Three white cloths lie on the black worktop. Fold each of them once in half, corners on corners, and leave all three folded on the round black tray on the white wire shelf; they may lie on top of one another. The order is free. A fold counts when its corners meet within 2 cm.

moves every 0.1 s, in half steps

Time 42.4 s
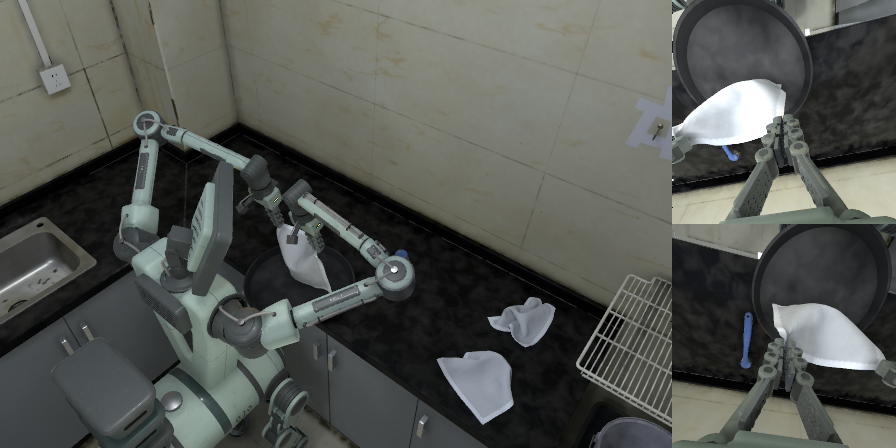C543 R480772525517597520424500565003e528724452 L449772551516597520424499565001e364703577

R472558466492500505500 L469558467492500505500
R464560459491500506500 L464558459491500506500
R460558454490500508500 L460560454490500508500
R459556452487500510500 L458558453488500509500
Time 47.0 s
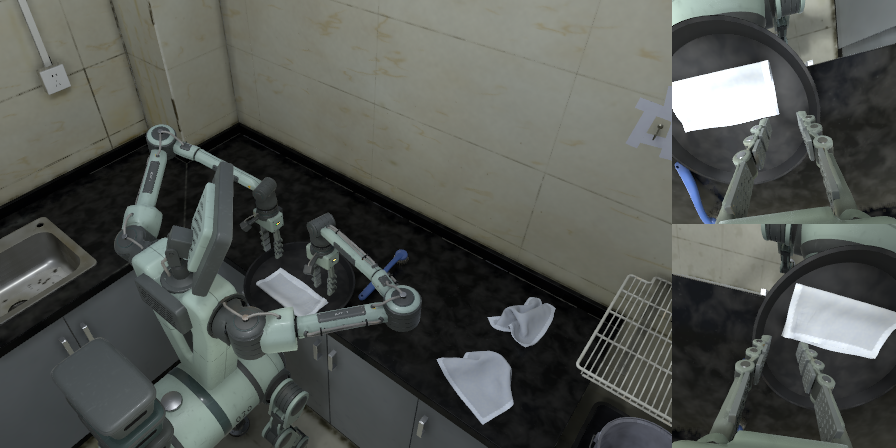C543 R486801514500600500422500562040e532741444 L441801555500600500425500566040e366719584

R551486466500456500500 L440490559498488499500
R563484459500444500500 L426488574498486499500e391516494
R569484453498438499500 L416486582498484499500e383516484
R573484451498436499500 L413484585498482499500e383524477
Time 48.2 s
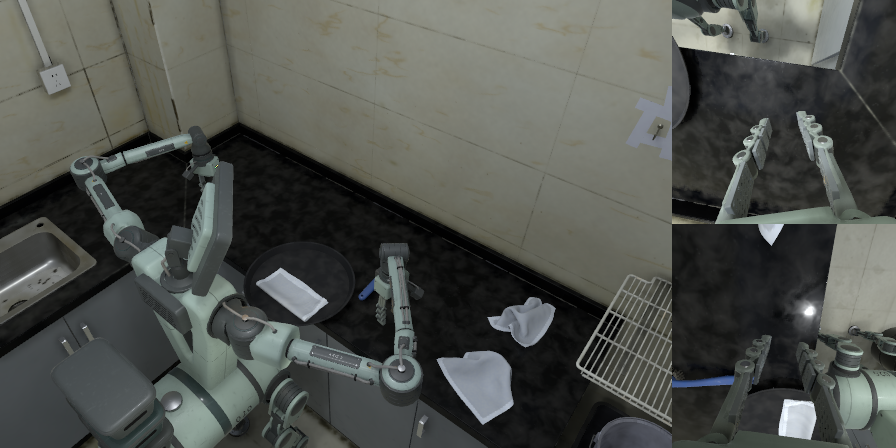C543 R532797482500600500428500431040e527742399 L386792610507600494406508532040e310736569

R574520452501434498500 L413484588500482500500
R574524452501434498500 L412484589497482501500
R575528450498434499500 L412484589497482501500
R573528451498434499500 L414484590499482502500
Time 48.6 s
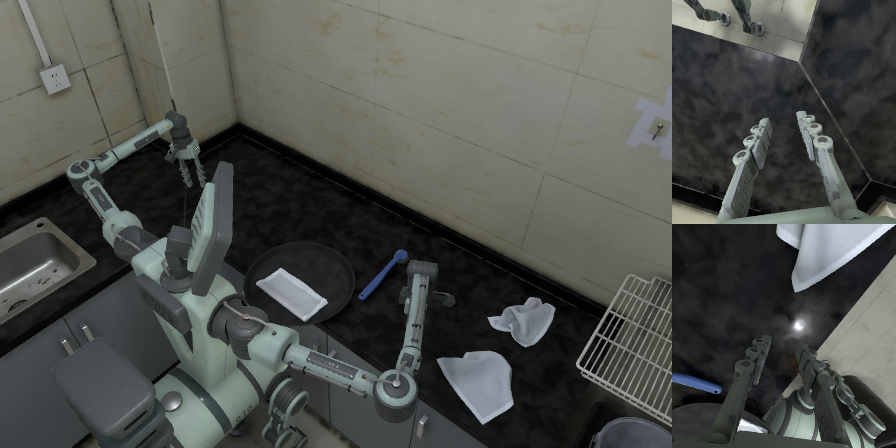C543 R549803471499600500470500405040e524744391 L366788629509599492402510519040e308738567

R569528453499436497500 L414484590499482502500e521482515
R567526456499440497500 L415484589497482501497e529474518
R551522466500452500497 L417484585497484501500
R535514477500468500500 L423486579499486502500
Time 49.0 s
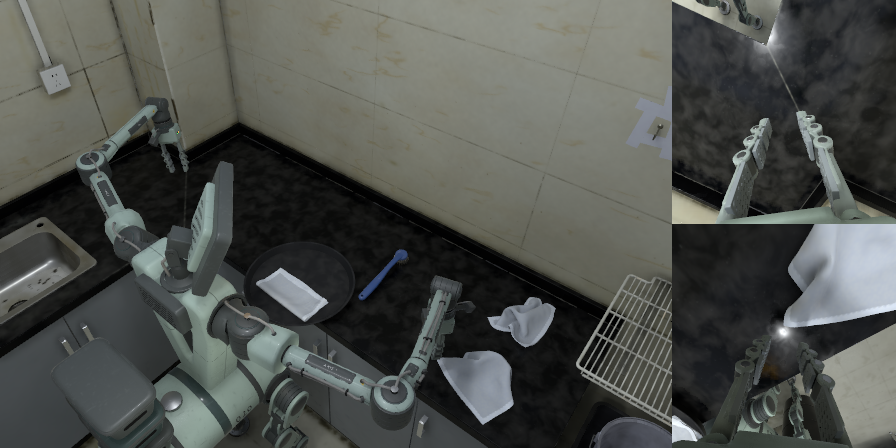C543 R562808463499600500510500400040e522745388 L348785647511599490401511506040e314733571

R517506487499484497500 L440488564502488501500
L460492546502490501500
R500500500 L481496523
R501500503500500500500 L496498510
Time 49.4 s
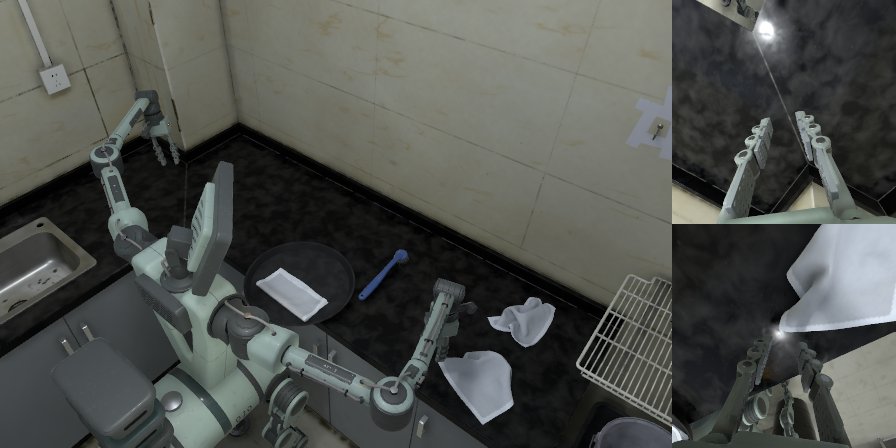C543 R563808462501600500514500401037e522745387 L340784655512599490401512500037e323731576

R499500502
hold
hold
hold
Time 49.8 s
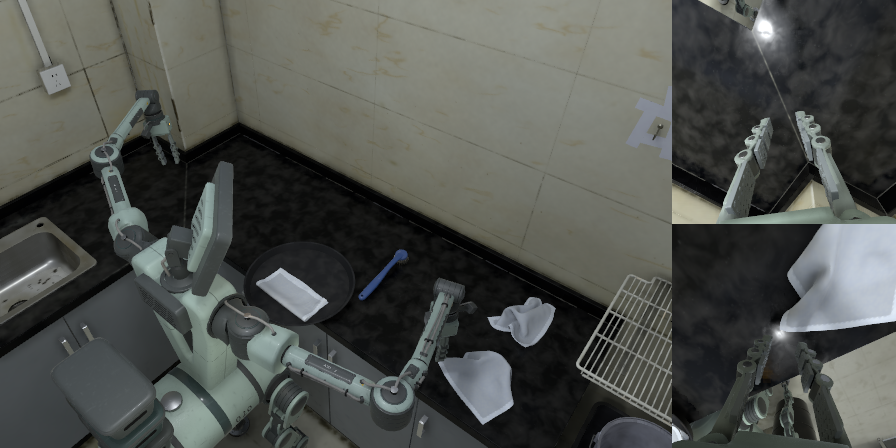C543 R563808462500600500514500401037e522745387 L340784655511599491401511501037e323731576

R509516501
R517532503
R520540503
R518540504
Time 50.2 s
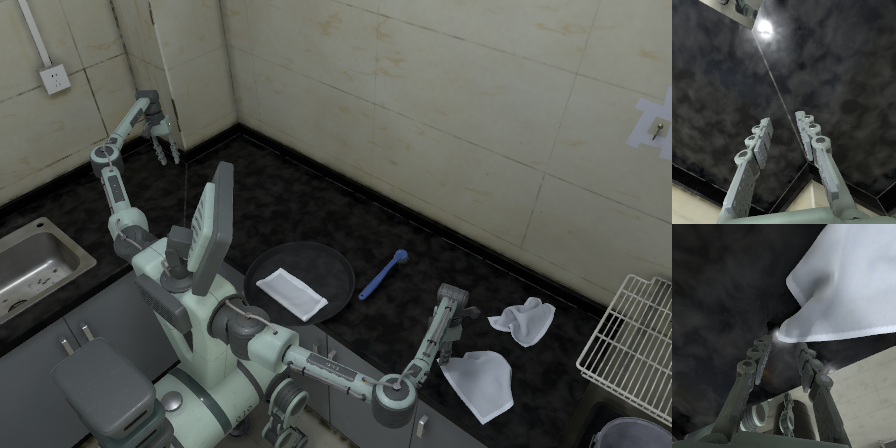C543 R567815462500600500514500401037e523746389 L340784655511599491401511501037e323731576

R512532503
R506524501
R502518501e502498501
R500516500e502494501
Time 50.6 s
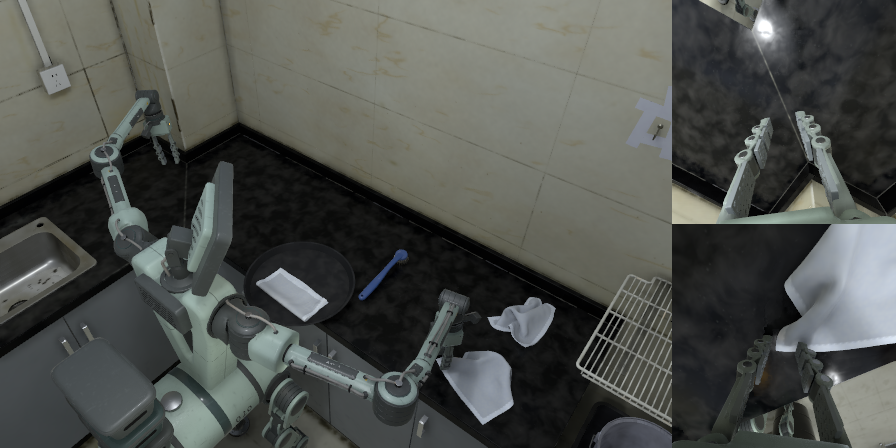C543 R568820463500600500514500401037e524747391 L340784655511599491401511501037e323731576

R500510500
hold
hold
R500502500500500500482
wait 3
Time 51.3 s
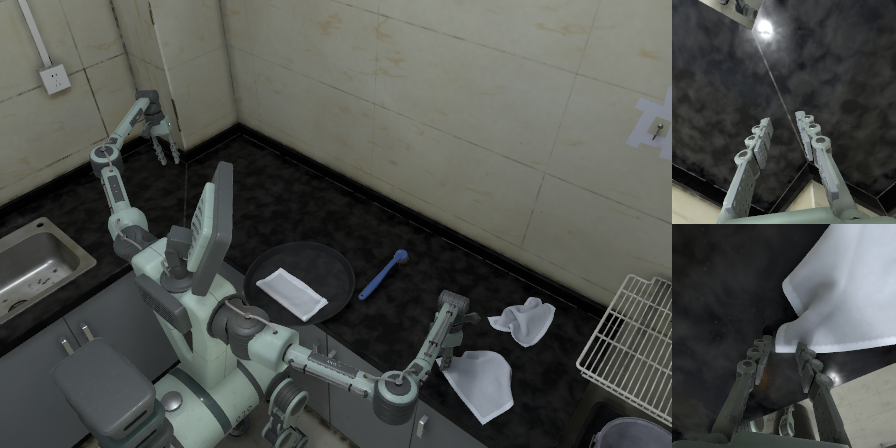C543 R568821463501600500514500401037e524746391 L340784655511599491401511501037e323731576

hold
hold
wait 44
R500502500500500500490
R500504500500500500490
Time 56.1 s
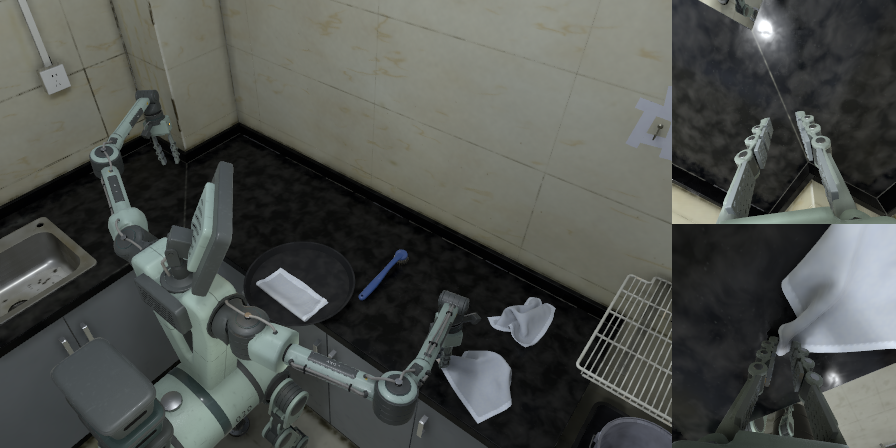C543 R568821463501600500514500401019e524746391 L340784655511599491401511501037e323731576

R500504500500500500490
hold
R499504502502500501494
hold
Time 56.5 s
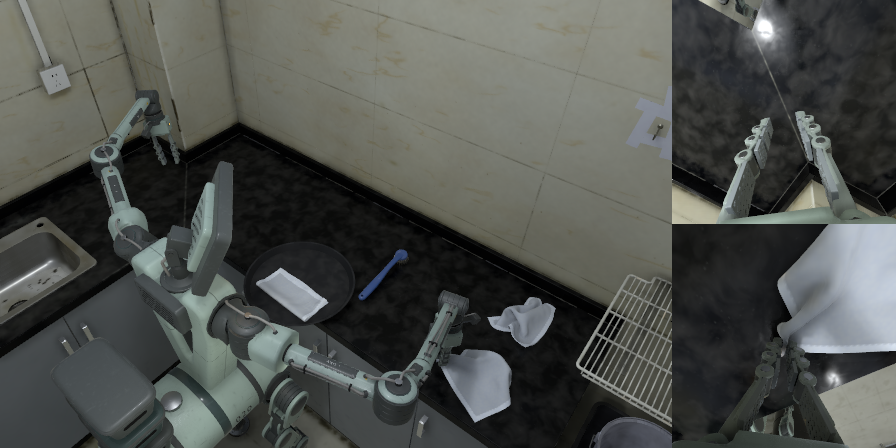C543 R568821463501600500514500401006e524746391 L340784655511599491401511501037e323731576

hold
hold
hold
R496478502502504492500
R490448505505510484500
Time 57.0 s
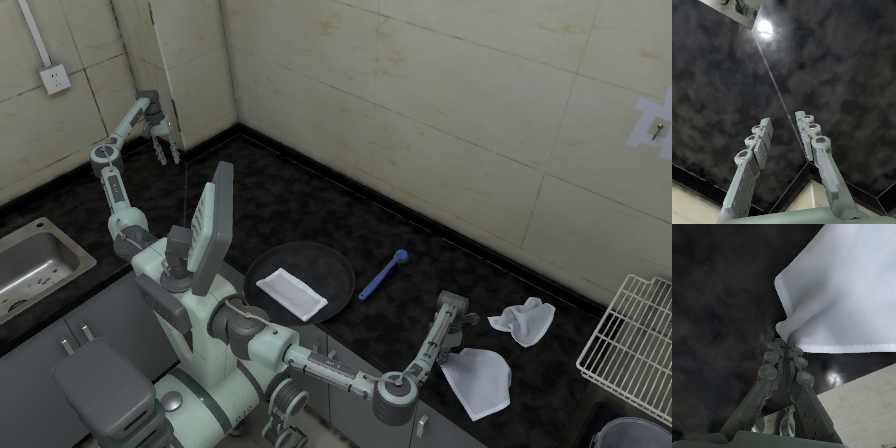C543 R567820463503600501513501401003e523746390 L340784655511599491401511501037e323731576

R481418507509516477500
R478398510515520472500
R475384513517522468500
R473378514518522467500
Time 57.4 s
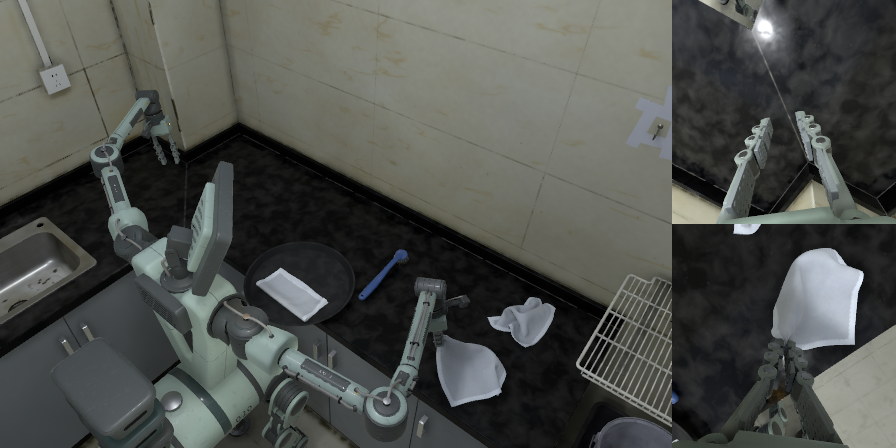C543 R563799465524597509500509400003e518744380 L340784655511599491401511501037e323731576

R473374514521524466500
R470374514524524468500
R463380522527522475500
R453386530531522479500
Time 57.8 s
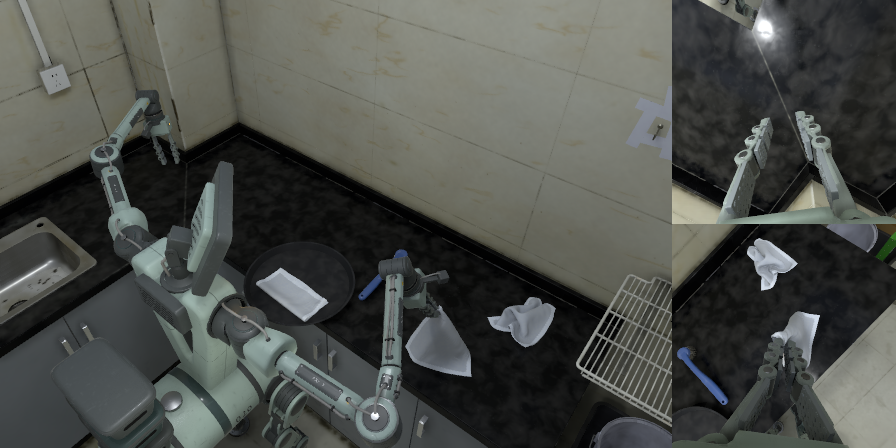C543 R555771469549585519487529405003e514743376 L340784655511599491401511501037e323731576

R439398542534522486500
R424414552537522497500
R412434563540518508500
R403450570541516518500e529474548
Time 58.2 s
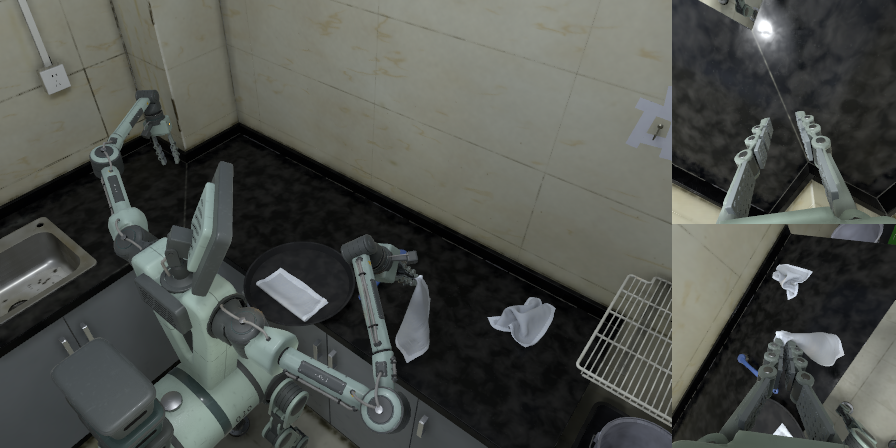C543 R539752480557575533474555420003e519740382 L340784655511599491401511501037e323731576

R398462574539514524500e530466558
R395466576537512528500e531464561
R395470576538512530500
R395472576538512530500
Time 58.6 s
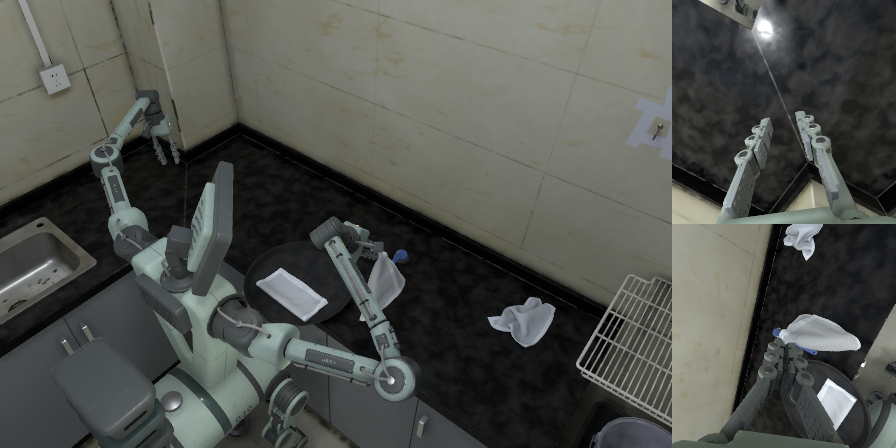C543 R517744495547573549455568442003e525732396 L340784655511599491401511501037e323731576

R395472576537510532500
R395472576536510534500
R393472578533510534500e512458594
R393474578528508534500e505454602
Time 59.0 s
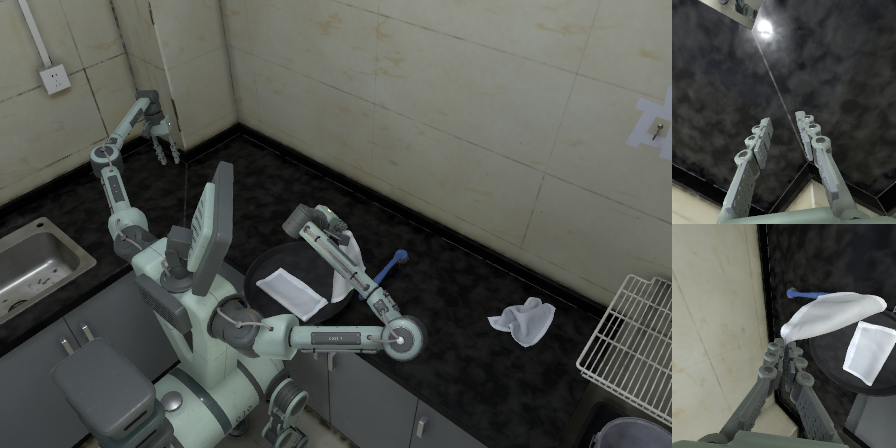C543 R494738512536568564435567465003e529724416 L340784655511599491401511501037e323731576

R392480579524506534500e498458609
R393490578518504532500e490462616
R395500579509502531500e479466621
R394504580503500530500e471470623
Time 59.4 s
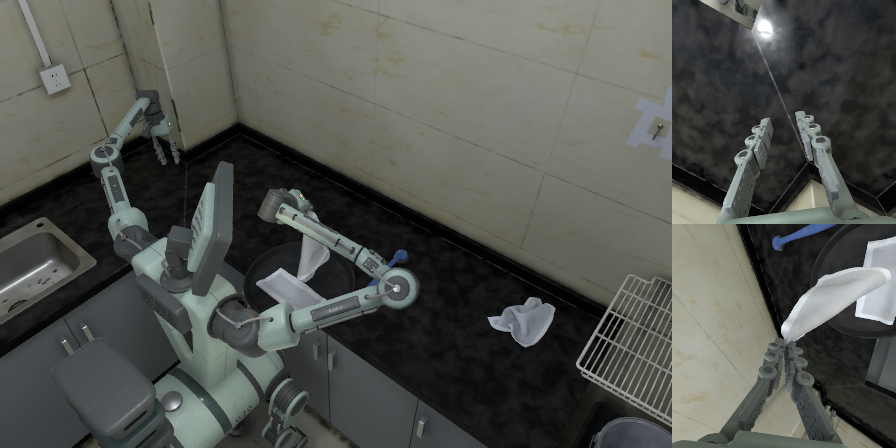C543 R471735528523566572419554477003e527714441 L340784655511599491401511501037e323731576

R394510580497498528500e463478621
R394514580495498527500e457488616
R394516580495496527500e452496609
R394516580493496526500e449502602
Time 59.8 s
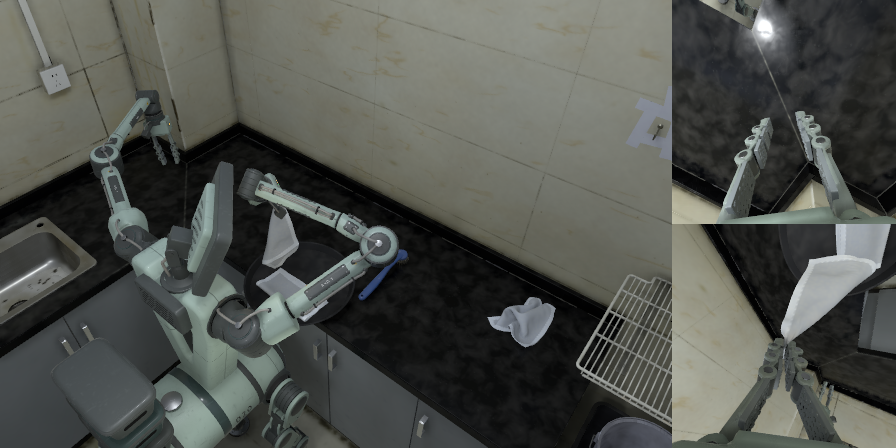C543 R448737546509571570410536475003e518711467 L340784655511599491401511501037e323731576

R395516579492498528500e443506596
R395518579492498528500e439514592
R396518582493498526500e438520586
R396516582493498526500e435522580
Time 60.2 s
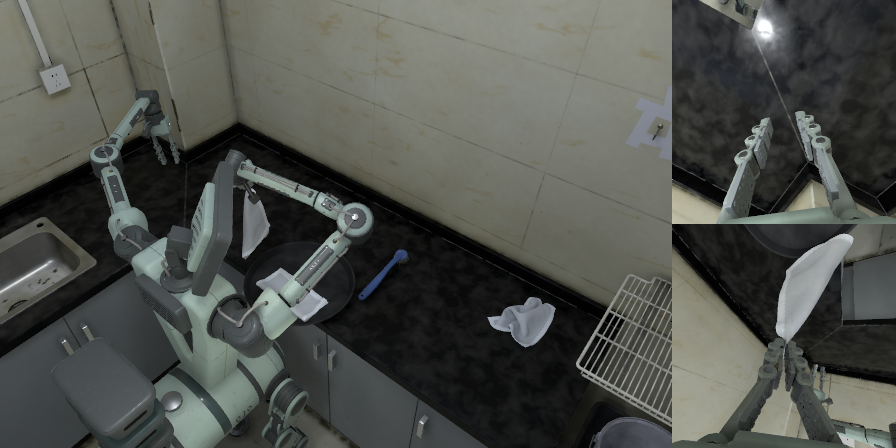C543 R425741563494576565405516473003e504712487 L340784655511599491401511501037e323731576

R394516580493498526500e432526573
R395518579493498526500e428530568
R397518580493498526500e425532562
R397516580492498528500e420534557
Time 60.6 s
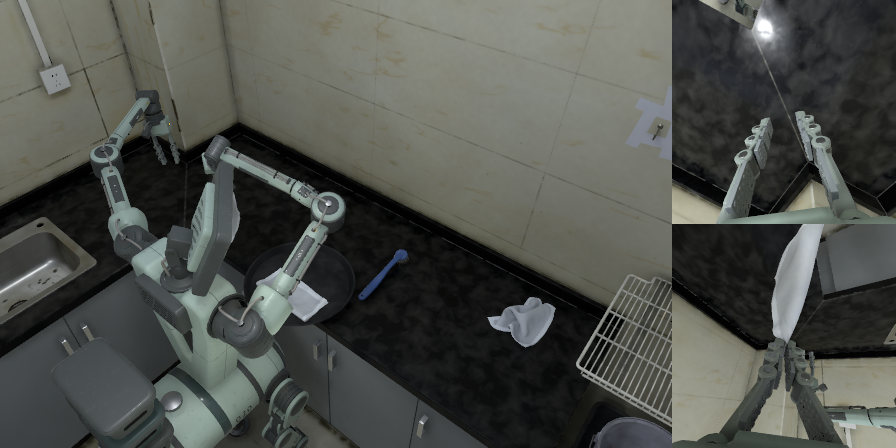C543 R402744580478577560404495472003e487718502 L340784655511599491401511501037e323731576

R397518580492498528500e413536554
R402524578491498525500e413538545
R429552566490498520500e428548538
R460584550488500512500e451556526
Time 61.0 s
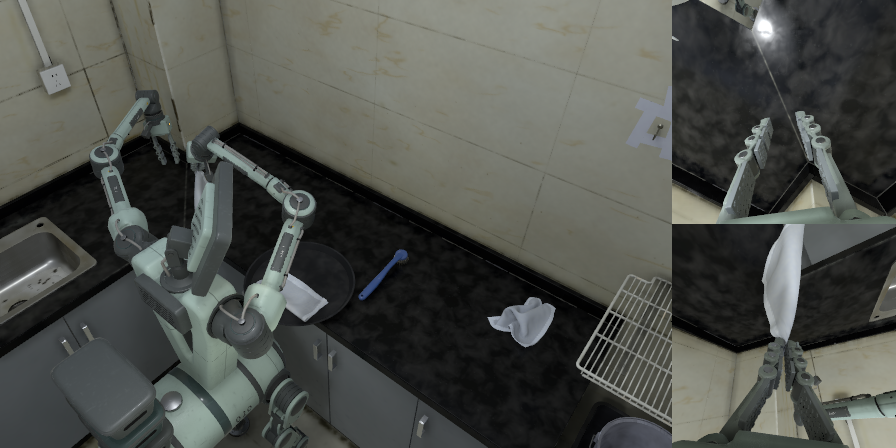C543 R382751596464577553407476472003e469726513 L340784655511599491401511501037e323731576

R505608526486500503500e490552513
R539616505486502496500 L504500498
R561608493485508493500 L520504487502506501500
R566592489483514494500 L540510473503514502500
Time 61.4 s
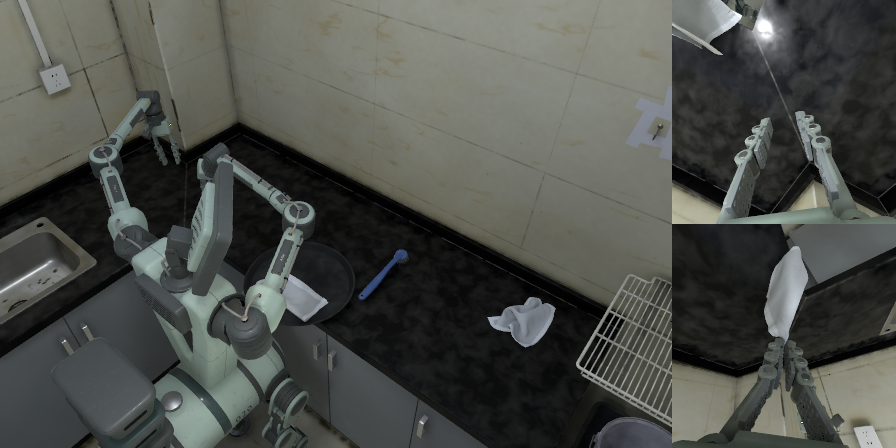C543 R388774598466583545406474477003e470737514 L342784654510599491401511502037e321731576

R571580487480522495500 L562516461503522502500
R576572488477526495500e526516492 L581522449506526501500
R577568489477530495500e524514491 L592524442506530501500
R578568487477532495500e520518494 L594524438506532501500
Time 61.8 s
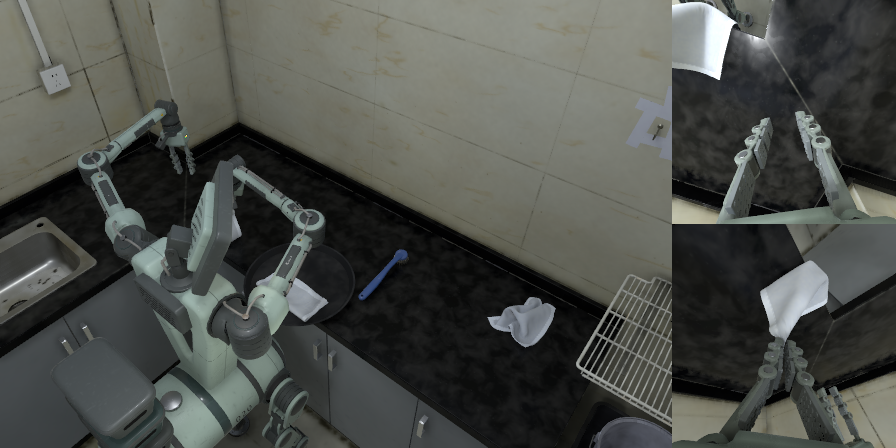C543 R404791596477590537403476500003e477742512 L359789644507600495403508522037e315734572

R578568487480532495500e520516494 L596526439503532502500
R577566489481532493500 L596528439503532502500
R577564486484534492500 L597528438503532502500
R577558486488536493500 L594526438503532502500e523484512
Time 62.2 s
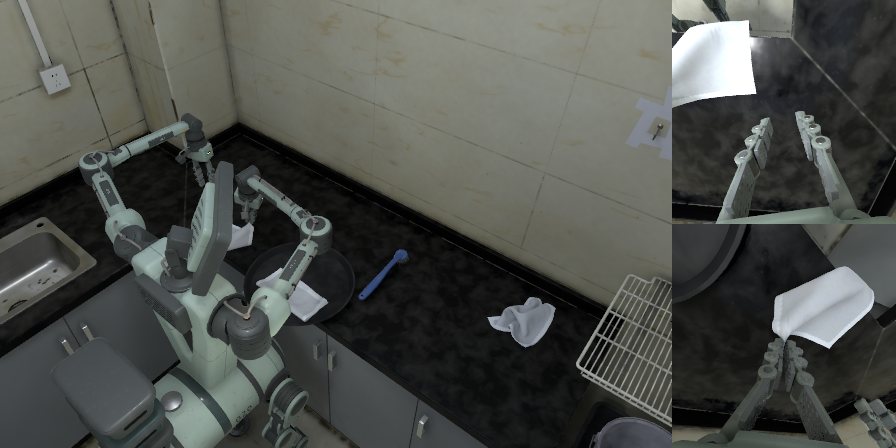C543 R421806593489596527406482527003e481746510 L380795630503600497411504545037e316734573

R574548487494538491500 L592524442503530502500e535484519
R567540487496538491500 L584520448503528502500e535490519
R554530489498532492500 L563518459502522501500e530492516
R540522492501524494500 L543512472502514501500e526488511
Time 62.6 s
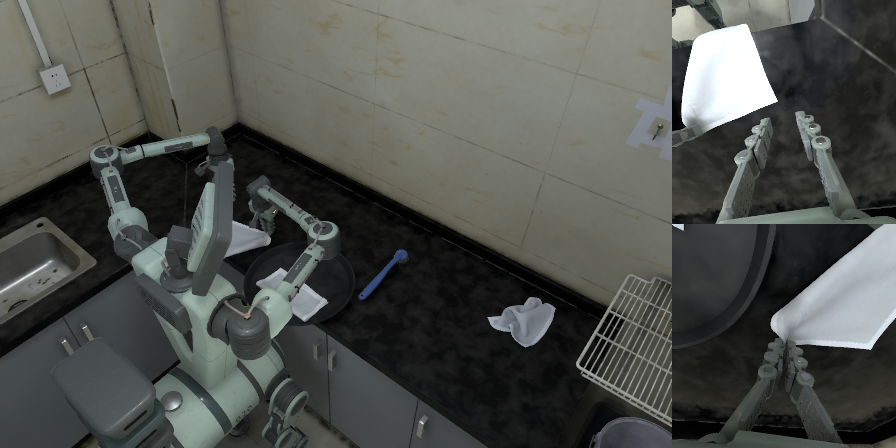C543 R436815590502597525416488552003e486748507 L397799619500600500422500562037e323731577

R522510495502512497500 L523506486500508500500e513496506
L508502495e503502502
hold
hold
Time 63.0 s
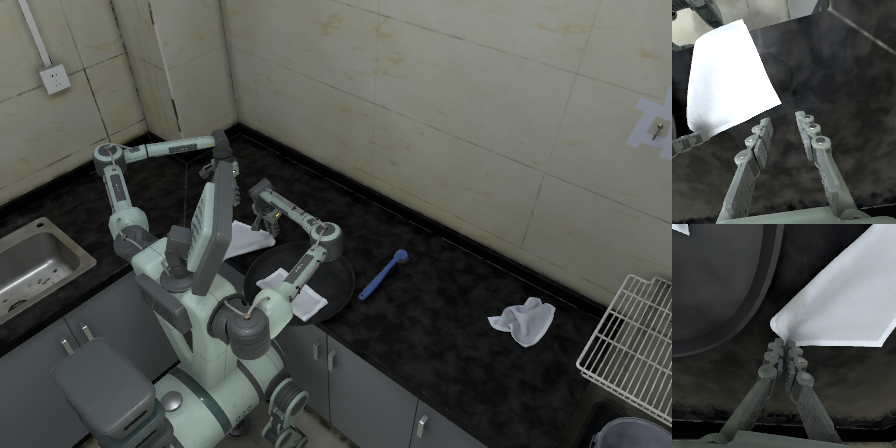C543 R439816589505596526418489557003e488748507 L400800617500600500424500565037e325730577

hold
hold
R500500500
hold
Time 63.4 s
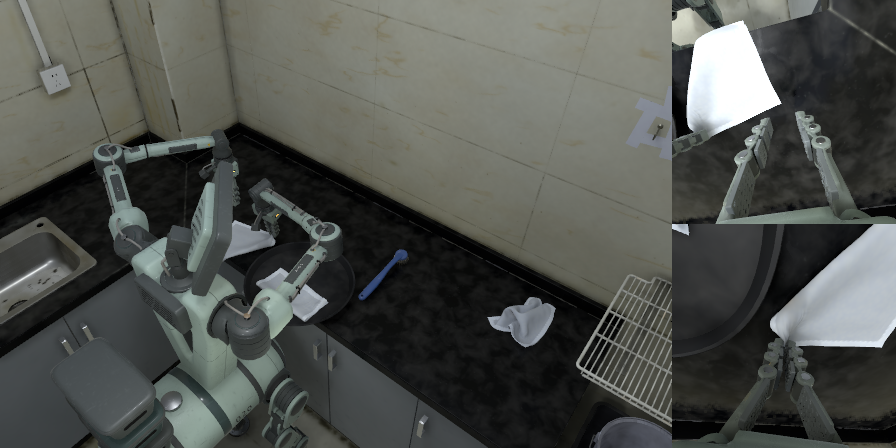C543 R439816589505596526418489557003e488748507 L400800617500600500424500565037e325730577

L500502500
L500520493500492500500
L499542486500482500500
L501562479500476500500
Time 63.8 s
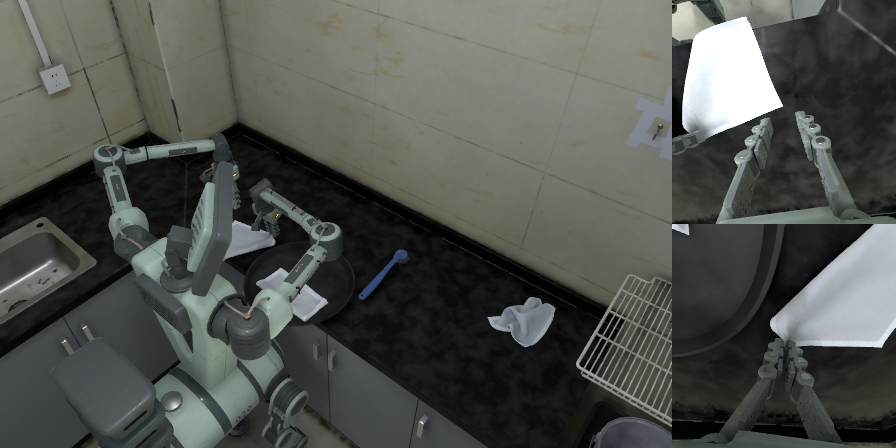C543 R439816589505596526418489557003e488748507 L400805615500600500420500560037e325732577

L503572476500472500500
L500562481500478500500
L498546487500486500500
L499532494500492500500
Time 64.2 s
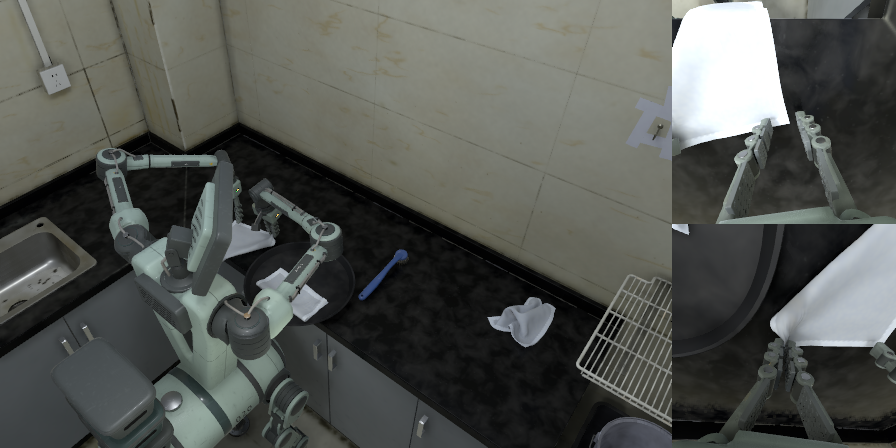C543 R439816589505597526418489557003e488748507 L400818611500600500411500546037e325735578

L501524498
L500514500
L500504500
hold
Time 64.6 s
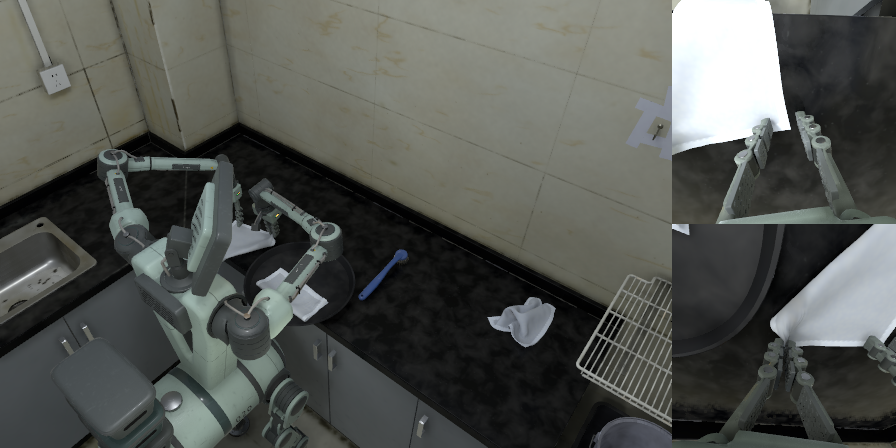C543 R439816589505596526418489557003e488748507 L400821611500600500411500545037e325736578

L500504500500500500482
hold
hold
hold
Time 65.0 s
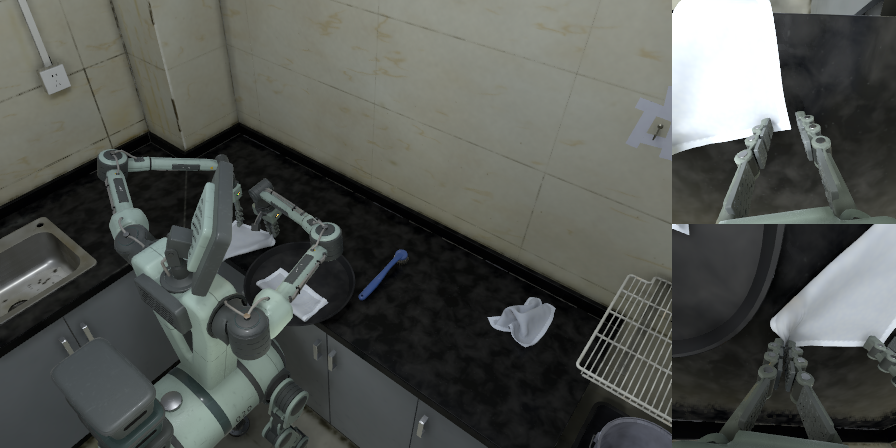C543 R439816589505596526418489557003e488748507 L401821611500600500411500545036e325736578

hold
hold
L497502501
L497502501499500502497
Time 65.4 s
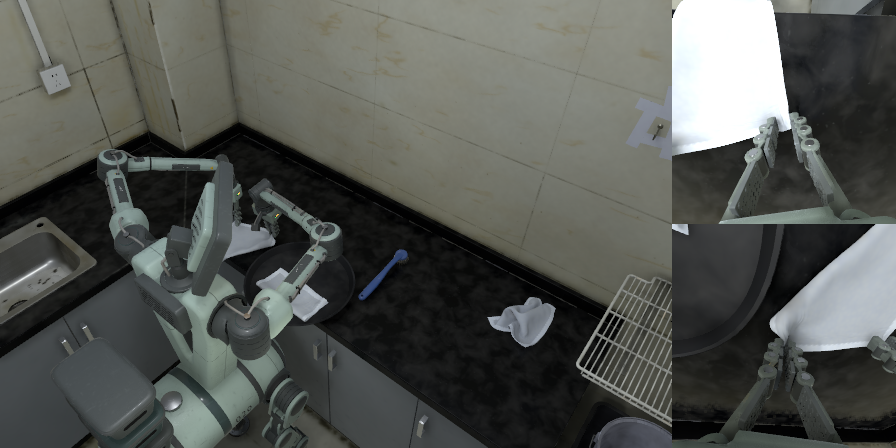C543 R439816589505596526418489556003e488748507 L401821611500600500411500545019e325736578

hold
R502500501
L497502501502500501492
L499504502502500501492
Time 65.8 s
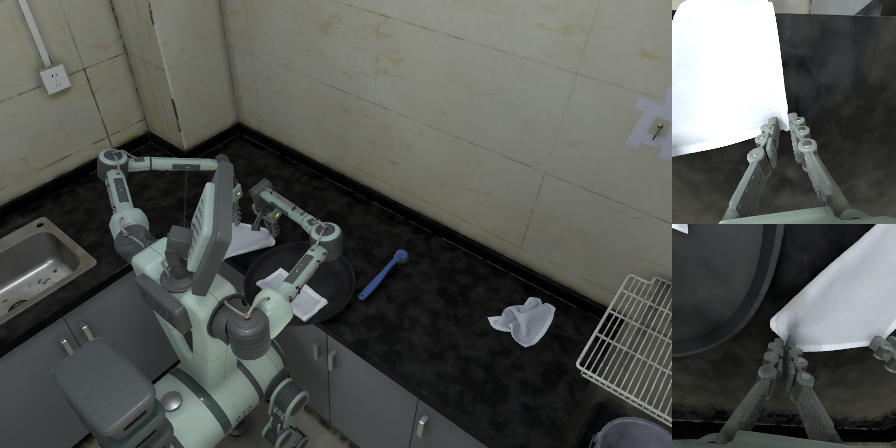C543 R439816590505596526418489556003e488748507 L400821611500600500411500545011e325736578

L500504500500500500494
hold
hold
hold
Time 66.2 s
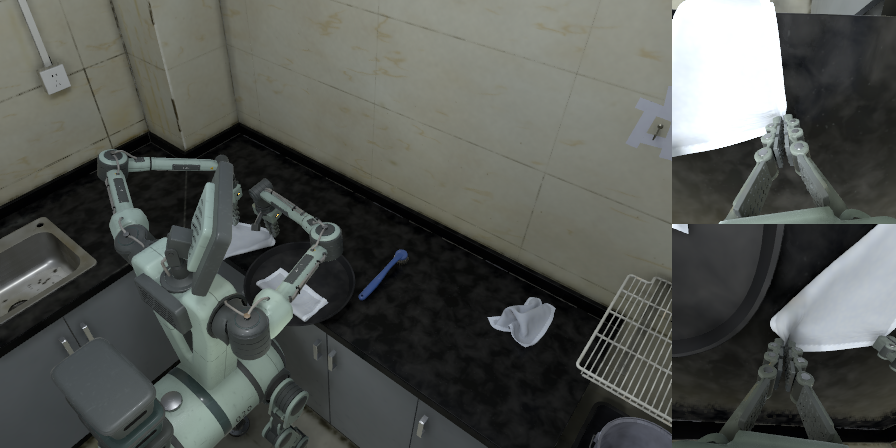C543 R439816590505596526418489557003e488748507 L400821611500600500411500545002e325736578

R499478497498502499500 L502478501503502499500e493490496
R500454496498502496500 L506450499505504496500e486486492
R500430493 L509422496508506495500e480484487
R500416493498500496500 L509408496508508495500e482480487
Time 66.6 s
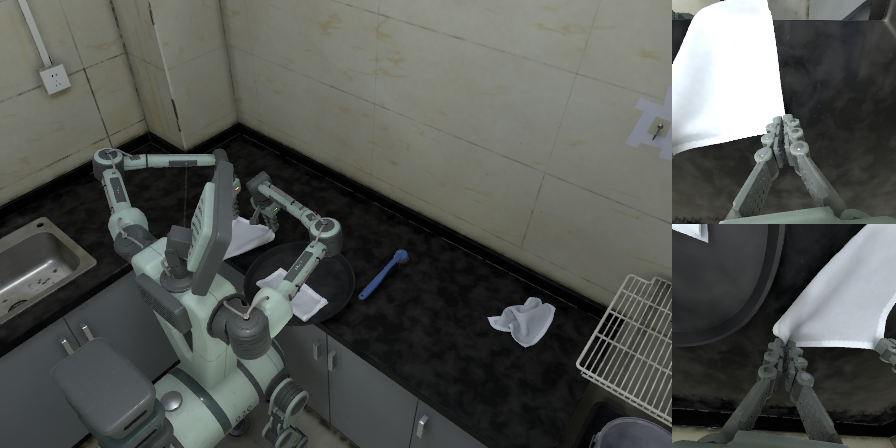C543 R439807589507597525419491557003e488743507 L401812611502600504412501547002e322734577

R501410491496502495500 L511400497509508494500
R498408492496502495500e491446499 L509398496509508494500
R498406492498502496500e489442498 L509398496510508495500
R501408491498502496500e488444497 L512400496510508495500
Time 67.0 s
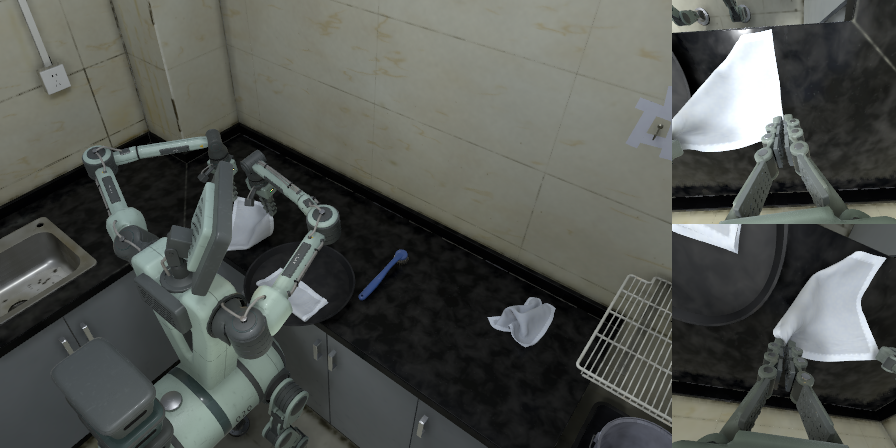C543 R439787587510597523419495558003e486731507 L404789610508599511415501553002e319730574

R504408490496502495500 L513400494510508495500
R507408488496502495500 L519400493508510495500
R520416475498502496500 L531408484508510495500
R538428465499504494500 L547420473509508496500
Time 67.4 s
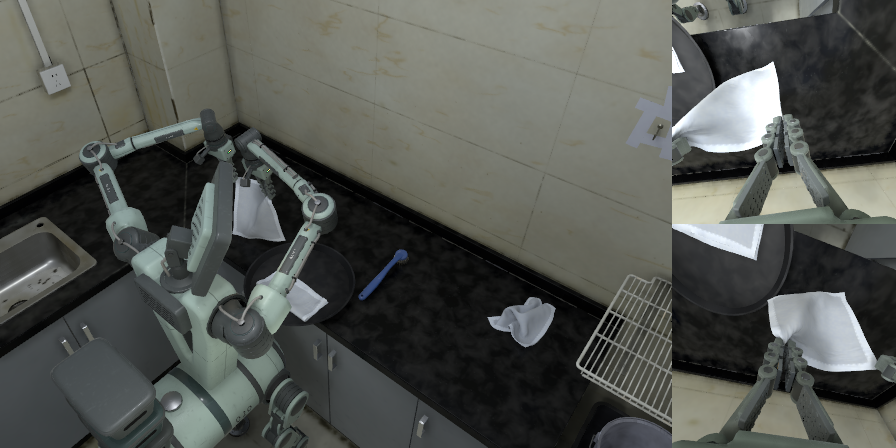C543 R441767583513597520420499560003e485721505 L408767607513598517419501559002e320725573

R559446454500504496500e547466461 L566442458508506495500
R571464445501504498500e564474450 L576462448505506496500
R580480439501504498500 L583478445504506498500e559452511
R581490437501504498500 L587488443
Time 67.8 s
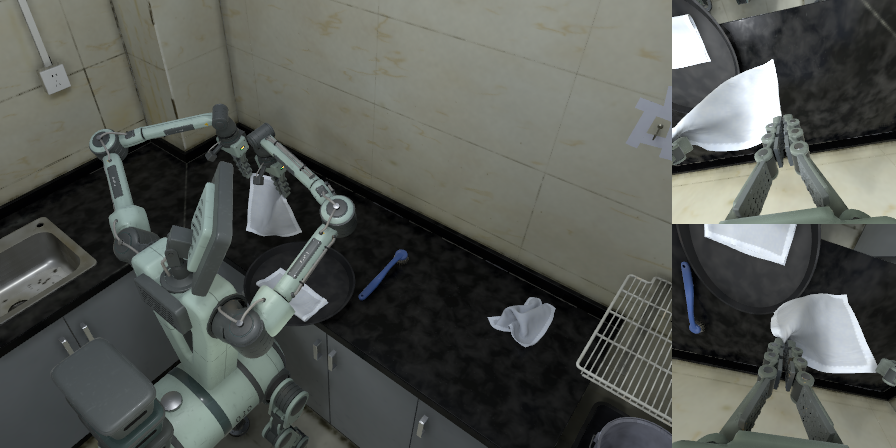C543 R456758572516596521422500562003e498715494 L424758597516596521422500562002e331715576

R583492438501506498500 L587492443502504497500
R583494438501506498500 L584496444502504497500
R573500442 L575500447501504498500
R566506447498502499500 L568502450e566472500
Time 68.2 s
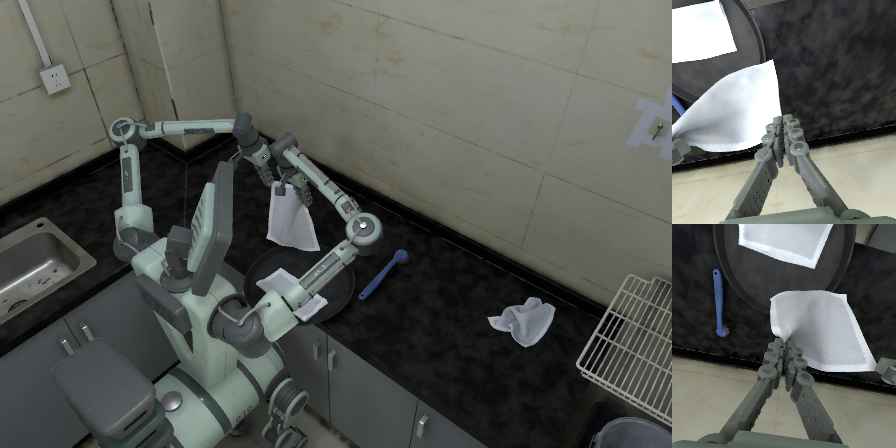C543 R473756558518596523423499564003e513717479 L442756585517596522423499564001e347708578

R559510454 L558506456e558476498
R551510459497502501500 L553510460498502499500e553482498
R547512461 L550514460
R547516461497500501500 L546518460497500501500
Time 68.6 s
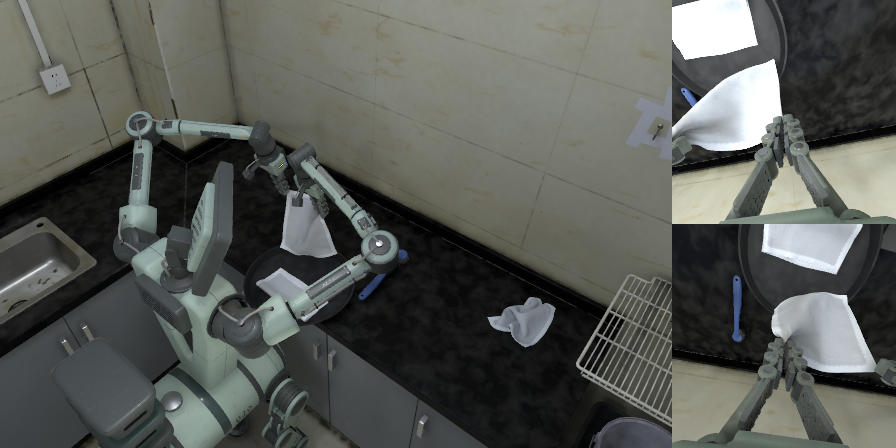C543 R485758548518596522424500565003e521720467 L454759575518596521424500565001e360703577

R546522460496500502500e526514450 L543522461497500501500
R536530461 L536528461
R517542468 L517540468
R500554474 L499552476499500502500
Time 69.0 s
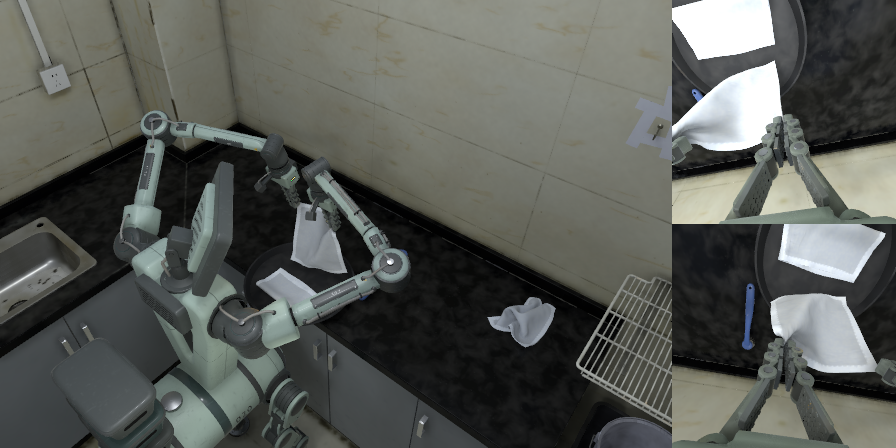C543 R492765540517596521424500565003e526725458 L462765567517596520424500565001e369703577

R484558476497500501500 L483560478496500502500e499512506
R478558475495500504500 L477558472496500502495
R470556465492500505500 L470554465495500504500
R465558457491500506500 L464558459491500506500
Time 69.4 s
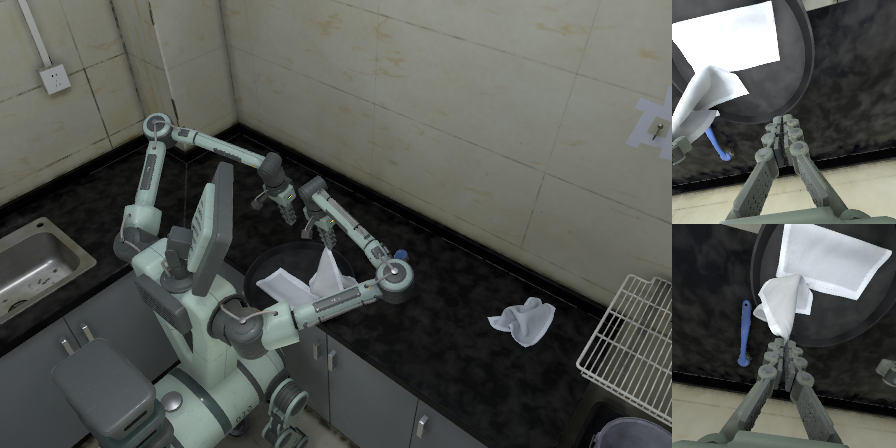C543 R488778534515597517424500565003e528731455 L457778560514597518424499565001e369706579

R462558455489500510500 L459558456488500509500
R460556454487500510500e506524494 L460556454487500510500
R463552456485500512500e502518497 L463554456485500512500
R466550460484500514500 L466548460484500514500
